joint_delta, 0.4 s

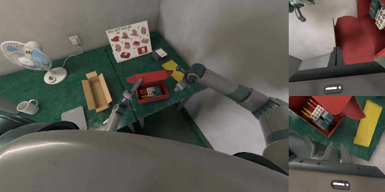R joints 50 39 -71 112 48 -83 16, 569 -167 172, 24 9 -97, 76 -64 13, 30. L joints -14 2 -6 102 -52 25 -48, 560 109 221, 88 -42 21, 28 11 -95, 2. Torso joints 873. Base. Camera 118 10 829, 46 8 -88, 16 -99 0

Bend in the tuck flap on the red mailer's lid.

R500500500499500500500500 L508550449534491405579522 B500500500
